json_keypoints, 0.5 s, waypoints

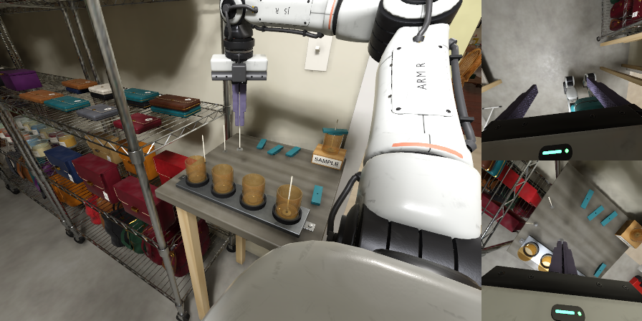R 395 -578 171, 7 -13 -99, -88 -48 0, 1. L 396 192 329, 0 0 -100, 0 -100 0, 128. Base. Head -61 31. Camera 114 -79 387, 42 -75 -52, -87 -49 0
{"right": {"points": [386.7, -562.2, 289.4, 404.4, -572.9, 170.7, 385.7, -583.1, 170.7]}, "left": {"points": [396.1, 192.6, 449.2, 396.1, 118.4, 329.2, 395.9, 266.4, 329.1]}, "base": [0.0, 0.0, 0.000], "head": [-1.063, 0.544]}

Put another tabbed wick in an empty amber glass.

{"right": {"points": [374.4, -451.8, 310.3, 391.2, -461.7, 191.5, 373.5, -471.4, 191.5]}, "left": {"points": [396.0, 192.8, 449.2, 396.1, 118.6, 329.3, 395.9, 266.6, 329.0]}, "base": [-0.1, 0.0, 0.000]}
